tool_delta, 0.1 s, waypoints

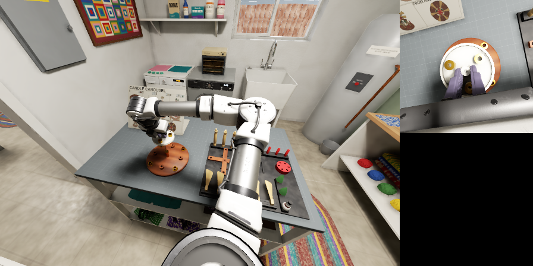R -182 434 478, 9 91 41, 98 0 -21, 17. Base. Camera 1445, 0 66 75, 100 0 0

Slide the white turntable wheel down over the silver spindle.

R492500517500501500483 B500500500
